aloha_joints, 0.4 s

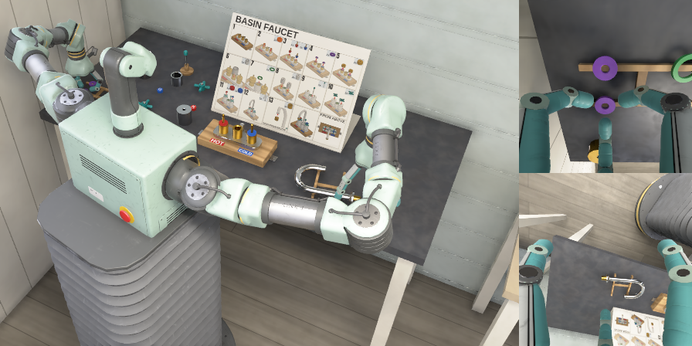R joints 128 78 -108 108 -126 134 72, 376 -454 1108, 0 0 -100, 0 100 0, 142, tips 0 -82 147, 71 41 147, -71 41 147. L joints 95 77 -123 65 -97 77 -85, 389 665 850, 0 0 -100, 67 -74 0, 35, tips 0 26 132, 22 -13 132, -22 -13 132. Torso joints 381. Base. Camera -656 -847 2205, 58 41 -71, 60 -80 3
[1.660, 1.343, -2.152, 1.126, -1.700, 1.339, -1.492, 0.25, 0.000, 0.026, 0.132, 0.022, -0.013, 0.132, -0.022, -0.013, 0.132, 2.239, 1.353, -1.891, 1.890, -2.196, 2.334, 1.253, 1.00, 0.000, -0.082, 0.147, 0.071, 0.041, 0.147, -0.071, 0.041, 0.147, 0.381, 0.000, 0.000, 0.000]

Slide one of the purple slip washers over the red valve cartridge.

[1.631, 1.336, -2.147, 1.119, -1.680, 1.308, -1.484, 0.25, 0.000, 0.026, 0.133, 0.023, -0.013, 0.133, -0.022, -0.013, 0.133, 2.239, 1.353, -1.891, 1.889, -2.195, 2.334, 1.253, 1.00, 0.000, -0.082, 0.147, 0.071, 0.041, 0.147, -0.071, 0.041, 0.147, 0.381, 0.000, 0.000, 0.000]
